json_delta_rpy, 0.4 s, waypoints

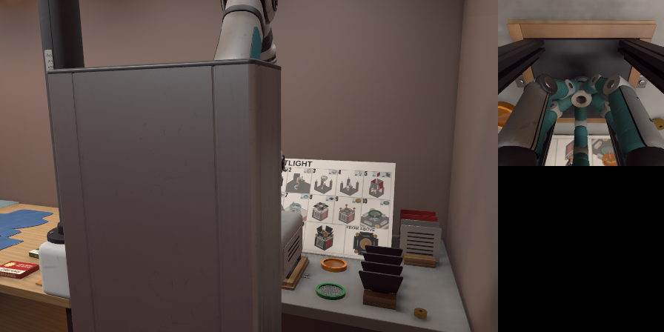R 453 49 849, 1 0 -100, 81 59 0, 21, tips 0 -18 146, 17 -6 146, 11 16 146, -12 15 146, -18 -5 146. Base. Camera -491 -257 1262, 92 35 -17, 36 -93 -1

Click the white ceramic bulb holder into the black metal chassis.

{"arm": {"position": {"x": -0.1, "y": -0.3, "z": -12.4}, "rotation": {"roll": 0.0, "pitch": -0.1, "yaw": 0.0}, "grip": 0.04, "thumb": {"thumb_x": -1.0, "thumb_y": 19.1, "thumb_z": -11.1}, "index": {"index_x": -25.9, "index_y": 7.2, "index_z": -18.0}, "middle": {"middle_x": -19.6, "middle_y": -21.4, "middle_z": -18.1}, "ring": {"ring_x": 19.6, "ring_y": -22.2, "ring_z": -19.0}, "little": {"little_x": 28.9, "little_y": 7.3, "little_z": -20.0}}, "base": {"forward": 0.2, "left": 0.0, "turn_left": 0.0}}
